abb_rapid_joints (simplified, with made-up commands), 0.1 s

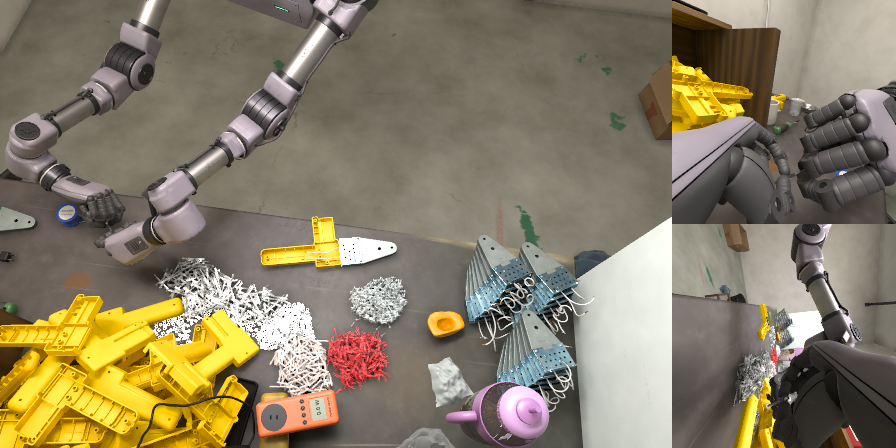R joints 52 3 57 70 -92 -121, 691 -84 128, 54 55 -64, -52 81 26, 0, tips 15 37 108, 21 54 110, 5 44 67, -12 42 59, -27 39 53. L joints 50 -17 54 36 -64 2, 697 -77 111, -15 -72 -68, -95 29 -11, 0, tips 16 -39 108, 21 -51 109, 5 -45 64, -12 -43 57, -28 -40 52. Torso joints 343. Base. Camera 897 546 1132, -40 -15 -91, -42 91 3
T_ROB_R: MoveAbsJ [52.2,2.8,57.0,70.5,-91.9,-120.7], v10, fine, tool0;
T_ROB_R: g_MoveTo 0.0;
T_ROB_R: Set_thumb [15.4,36.6,108.2];
T_ROB_R: Set_index [21.5,53.9,109.5];
T_ROB_R: Set_middle [5.0,44.4,66.6];
T_ROB_R: Set_ring [-11.6,41.9,58.8];
T_ROB_R: Set_little [-27.4,38.8,53.4];
T_ROB_L: MoveAbsJ [49.7,-16.8,54.1,36.3,-64.1,2.0], v10, fine, tool0;
T_ROB_L: g_MoveTo 0.0;
T_ROB_L: Set_thumb [15.8,-38.8,108.1];
T_ROB_L: Set_index [21.2,-51.3,109.1];
T_ROB_L: Set_middle [5.0,-44.9,64.4];
T_ROB_L: Set_ring [-11.7,-42.7,57.0];
T_ROB_L: Set_little [-27.6,-39.8,51.8];
Set_torso [342.9];
Set_base [0.0,0.0,0.0];

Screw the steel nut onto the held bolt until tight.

T_ROB_R: MoveAbsJ [56.5,1.1,52.3,63.7,-98.6,-132.0], v300, fine, tool0;
T_ROB_R: Set_thumb [16.1,39.4,106.9];
T_ROB_R: Set_index [21.5,51.0,108.1];
T_ROB_R: Set_middle [5.0,44.4,66.5];
T_ROB_R: Set_ring [-11.5,41.9,58.7];
T_ROB_R: Set_little [-27.4,38.8,53.3];
T_ROB_L: MoveAbsJ [49.6,-16.9,54.3,36.2,-64.2,2.0], v10, fine, tool0;
T_ROB_L: Set_thumb [16.9,-42.4,106.1];
T_ROB_L: Set_index [21.3,-47.6,107.2];
T_ROB_L: Set_middle [5.0,-44.9,64.3];
T_ROB_L: Set_ring [-11.6,-42.8,56.9];
T_ROB_L: Set_little [-27.4,-39.9,51.8];
